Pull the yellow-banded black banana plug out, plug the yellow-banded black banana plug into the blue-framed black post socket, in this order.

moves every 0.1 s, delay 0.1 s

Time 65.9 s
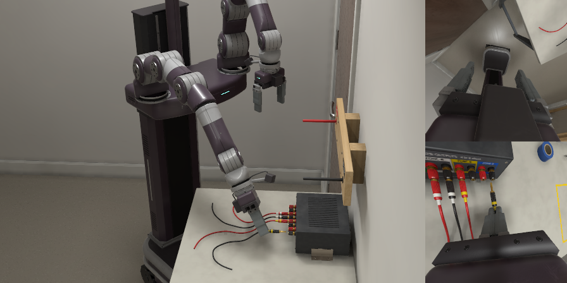C528 R522767595539579453488453412004e472681673 L537716709500600500421500439094e519620764

R500499500498500500500
hold
hold
R500499501
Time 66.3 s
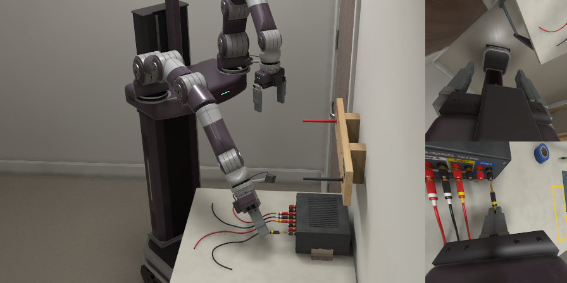C528 R522767595538578451489451414004e472682673 L537716709500600500421500439094e519620764

R501499500
R504500500
R506499501
R505499501
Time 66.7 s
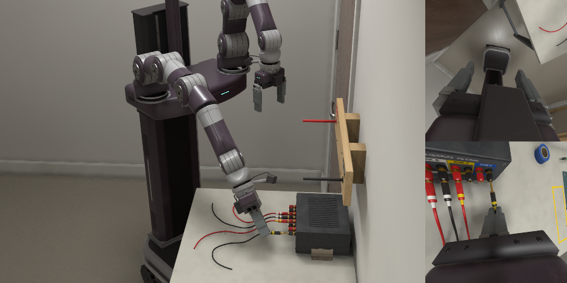C528 R523767594538578451489451413004e473682673 L537716709500600500421500439094e519620764

hold
hold
hold
R503498501
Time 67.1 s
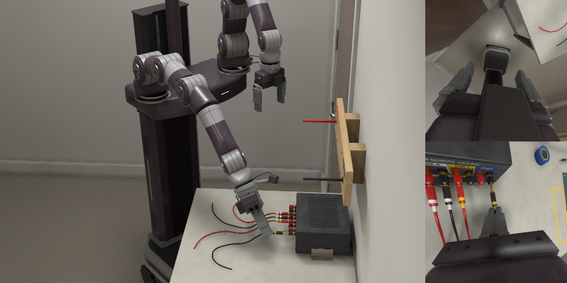C528 R524767594539578451488451414004e473683673 L537716709500600500421500439094e519620764

R507498501
R510498500
R512499500
R511498500499500500500 L501500501
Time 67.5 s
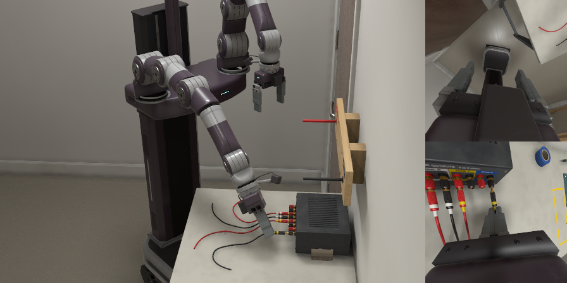C528 R526767594538578451489451413004e474684673 L537716709500600500421500439094e519620764

R511498500
hold
R510499501
R507499501
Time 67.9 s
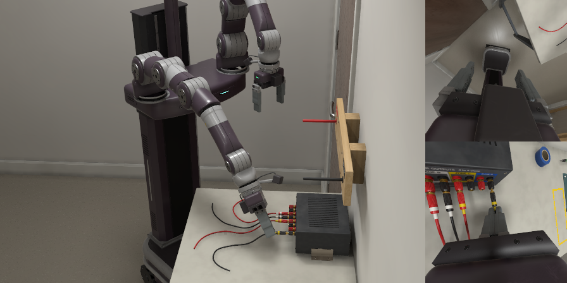C528 R527767594537579451488451413004e475686673 L536716709500600500421500439094e519620763

R503499501
R499499501
R498499501
hold
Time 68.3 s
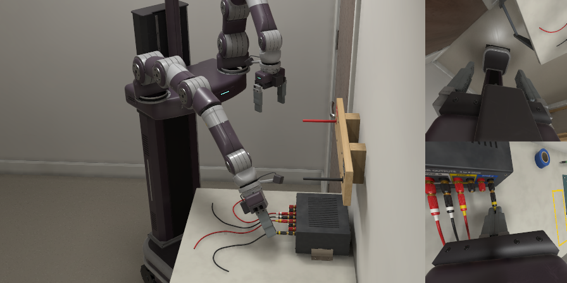C528 R528767594538578450489451414004e475685673 L537716709500600500421500439094e519620763

R499499502
R498499502
hold
hold
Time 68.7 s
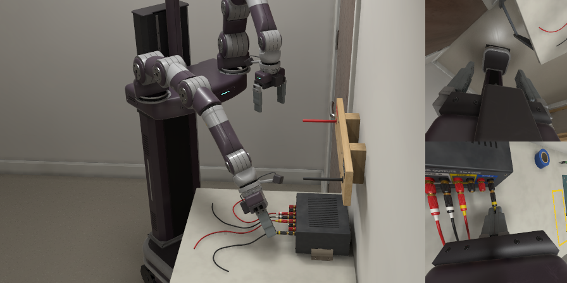C528 R528767594538578450488451414004e475685673 L537716709500600500421500439094e519620764

R500499501
R504499501 L500499502
R506499501
R507499501
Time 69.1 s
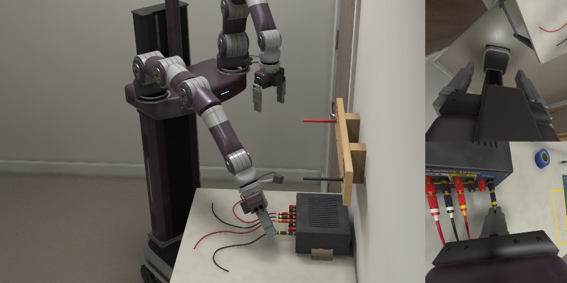C528 R528767594538578450488451414004e475685673 L537716709500600499420500439094e519620764

R507499500 L501500500
R508499500
R509499500 L502500501
hold
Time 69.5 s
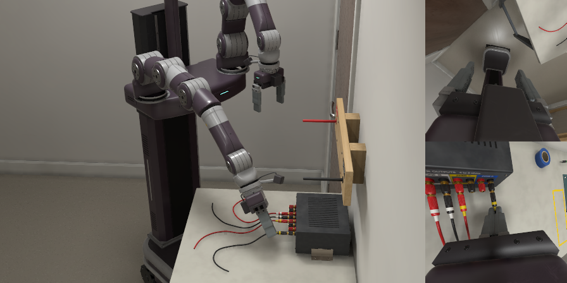C528 R528767594537579451488451414004e475686673 L536716709500600500421500439094e519620763

R508499501
hold
hold
R504499501
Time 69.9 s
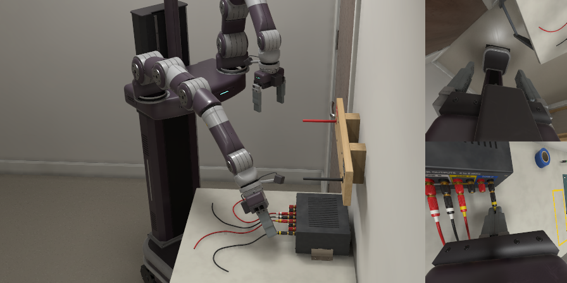C528 R528767594537578450488451414004e476686673 L537716709500600500421500439094e519620763

R501499501
R499499501
R498499502
R498499502 L499498502
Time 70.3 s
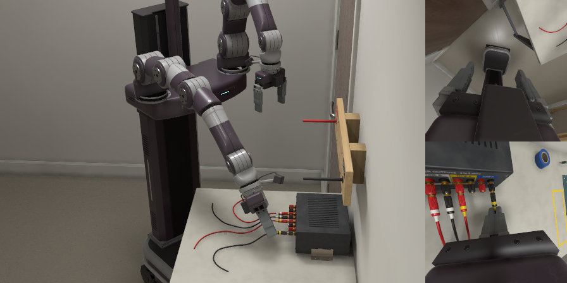C528 R528767594538578450489451414004e475685673 L537716709500600500421500439094e519620763

R497499502
L499499502
hold
R497499502500500500515
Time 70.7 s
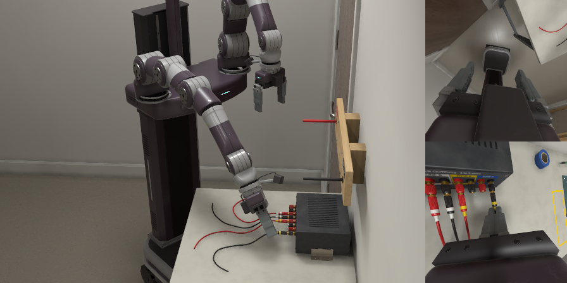C528 R528767594538578450488451414004e475685673 L537716709500600500421500439094e519620764

R497499502500500500506 L499499501
hold
R500498501
R500498502
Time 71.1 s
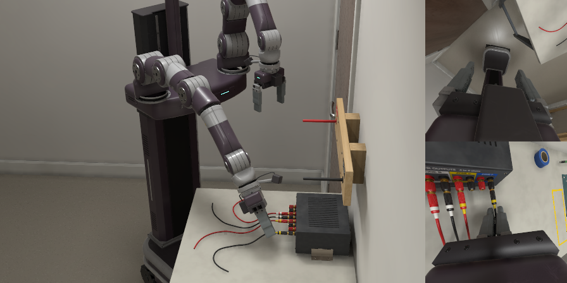C528 R527767594538578450488451414009e475684673 L537716709500600500421500439094e519620764

R497492505
R493484510500500500514
R488475515
R485470519500500500540
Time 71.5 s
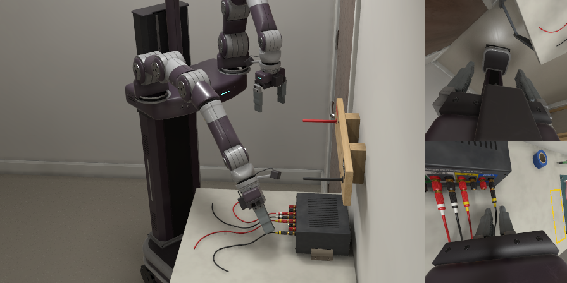C528 R526763596538578450488451414023e474680674 L537716709500600500421500439094e519620764

R483468521501500500538
R484470520501500500540
R486475516501500500533
R490483512
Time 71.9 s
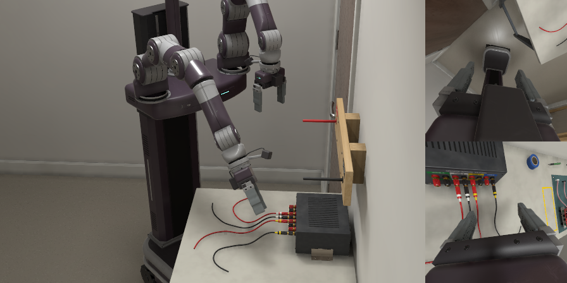C528 R520750604538578450488451414094e470664679 L537716709500600500421500439094e519620764

R494491507
hold
hold
hold
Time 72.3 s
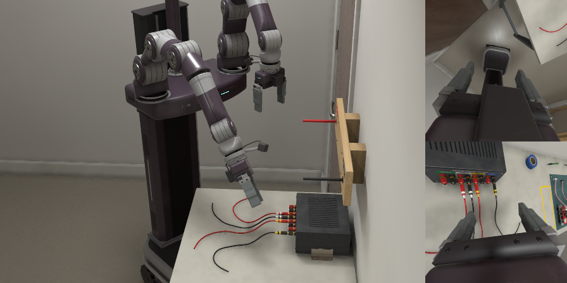C528 R518747606538578451488451413094e468659682 L537716709500600500421500439094e519620764

hold
hold
hold
hold
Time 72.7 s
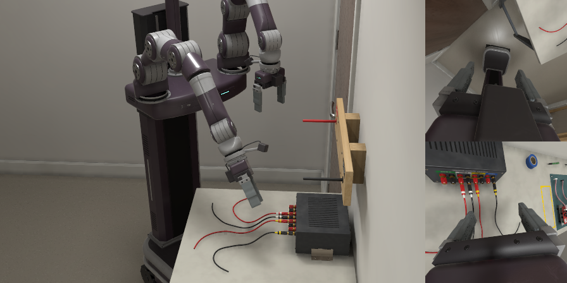C528 R518747606538578451488451413094e468658682 L537716709500600500421500439094e519620764

hold
hold
hold
hold
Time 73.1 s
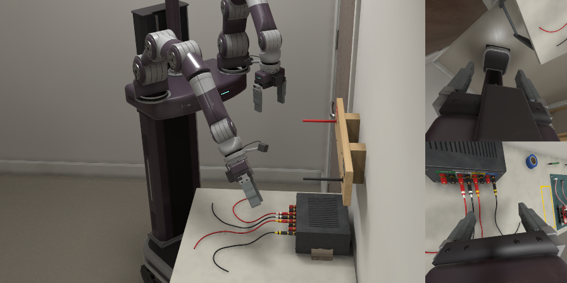C528 R518748606538578451488451413094e468658682 L537716709500600500421500439094e519620764

done
